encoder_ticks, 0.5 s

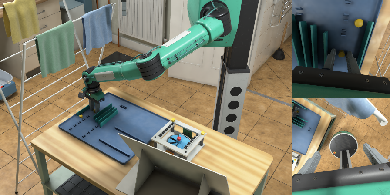R joints 108 25 -86 105 -71 97 -98, 500 -39 1297, 0 0 -100, 0 -100 0, 110. L joints 75 36 -104 73 84 -65 87, 666 266 879, 0 0 -100, 72 -69 0, 28. Torso joints 781. Base. Camera 503 1781 2018, -5 -82 -58, -100 6 1
3273,2331,1075,3243,1235,3153,932,110,2900,2453,867,2880,3002,1309,3034,28,781,0,0,2048

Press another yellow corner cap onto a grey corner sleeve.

3273,2331,1075,3243,1235,3153,932,110,2903,2454,869,2883,3004,1305,3034,8,781,0,0,2048
